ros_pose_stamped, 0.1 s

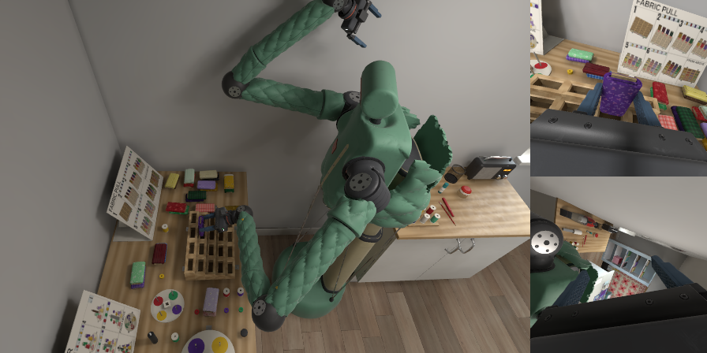R 113 -288 966, -82 -23 -52, -30 -60 74, 110. L 706 178 164, 91 14 -38, 15 -99 0, 55. Base. Camera 485 950 1462, -3 -65 -76, -99 -7 10
right_pose: {position: {x: 0.1127, y: -0.2885, z: 0.9656}, orientation: {x: 0.807, y: -0.331, z: -0.388, w: 0.299}}
right_gripper: {position: 0.1100}
left_pose: {position: {x: 0.7060, y: 0.1777, z: 0.1644}, orientation: {x: -0.828, y: -0.065, z: -0.556, w: 0.042}}
left_gripper: {position: 0.0548}
base: {forward: 0.0000, left: 0.0000, turn_left: 0.000}

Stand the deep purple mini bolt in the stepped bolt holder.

right_pose: {position: {x: 0.1129, y: -0.2885, z: 0.9656}, orientation: {x: 0.806, y: -0.331, z: -0.388, w: 0.299}}
left_pose: {position: {x: 0.7062, y: 0.1769, z: 0.1474}, orientation: {x: -0.828, y: -0.065, z: -0.555, w: 0.042}}
left_gripper: {position: 0.0450}
base: {forward: 0.0000, left: -0.0001, turn_left: 0.000}
